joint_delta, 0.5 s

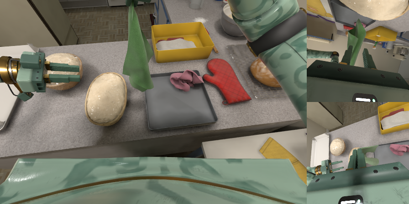R joints 86 5 -52 111 106 -139 -52, 444 49 413, 60 34 -73, 24 -94 -24, 3. L joints 0 53 11 122 132 -80 -26, 383 243 241, 30 -86 -40, 94 33 0, 31. Torso joints 427. Base. Head 0 60. Camera 105 0 547, 50 0 -87, 0 -100 0

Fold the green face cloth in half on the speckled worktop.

R404477578530399532334497 L536506464476527479484500 T501 B500500500
